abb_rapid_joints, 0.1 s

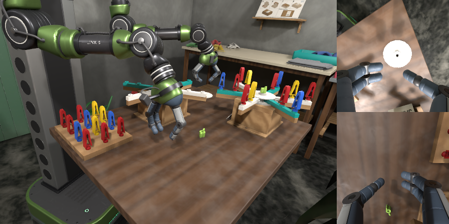R joints -14 3 90 -19 -58 -149, 543 -137 58, 0 0 -100, -98 20 0, 36, tips 0 -27 145, 12 26 147, -12 26 147. L joints 21 0 96 -12 -60 -159, 483 398 61, -3 -3 -100, 77 64 -5, 38, tips 0 28 130, 12 -27 131, -12 -27 131. Torso joints 684. Base. Camera 770 -590 354, -40 82 -42, 89 46 5
T_ROB_R: MoveAbsJ [-14.0,3.3,90.4,-19.2,-57.9,-149.1], vmax, fine, tool0;
T_ROB_R: g_MoveTo 35.5;
T_ROB_R: Set_thumb [0.0,-26.8,145.3];
T_ROB_R: Set_index [11.5,25.9,146.6];
T_ROB_R: Set_middle [-11.5,25.7,146.9];
T_ROB_L: MoveAbsJ [21.4,-0.4,95.5,-12.5,-59.7,-158.7], vmax, fine, tool0;
T_ROB_L: g_MoveTo 38.1;
T_ROB_L: Set_thumb [0.0,28.1,129.9];
T_ROB_L: Set_index [11.5,-27.0,130.6];
T_ROB_L: Set_middle [-11.5,-27.3,130.8];
Set_torso [683.8];
Set_base [0.0,0.0,0.0];

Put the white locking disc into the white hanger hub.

T_ROB_R: g_MoveTo 35.6;
T_ROB_R: Set_thumb [0.0,-26.9,145.3];
T_ROB_R: Set_index [11.5,26.0,146.6];
T_ROB_R: Set_middle [-11.5,25.8,146.9];
T_ROB_L: MoveAbsJ [23.4,0.8,86.9,-12.5,-51.5,-159.3], vmax, fine, tool0;
T_ROB_L: g_MoveTo 38.2;
T_ROB_L: Set_thumb [0.0,28.2,130.0];
T_ROB_L: Set_index [11.5,-26.7,131.3];
T_ROB_L: Set_middle [-11.5,-27.4,130.9];
Set_base [0.0,-0.1,0.0];
